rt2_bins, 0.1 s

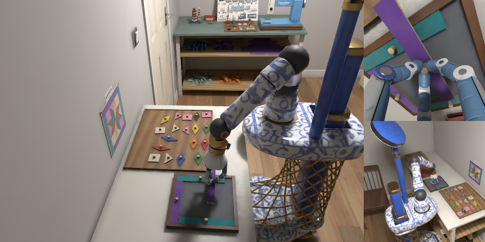R 372 369 865, 10 0 -100, -48 87 -5, 7, tips 0 -11 146, 10 6 146, -11 6 146. Base. Camera 377 1150 1717, 10 -80 -59, -99 -9 -5

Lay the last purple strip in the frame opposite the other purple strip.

0 116 142 127 128 128 128 255 128 128 128 128 128 128 128 128 128 128 128 128
